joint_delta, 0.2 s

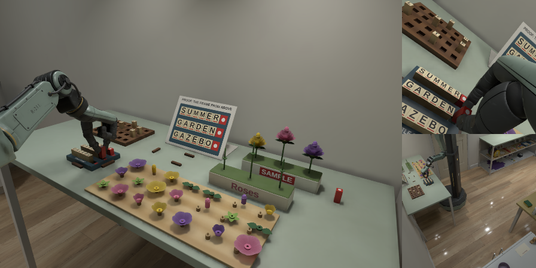R joints -74 -23 128 -21 -72 33, 224 310 65, 3 2 -100, 75 67 4, 2, tips 21 41 149, 21 70 150, 8 54 76, -13 52 67. Torso joints 693. Camera 351 -544 445, 22 90 -38, 97 -23 3

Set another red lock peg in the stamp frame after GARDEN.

R487496493490520497498t502514496i503485495m500500500r500500500
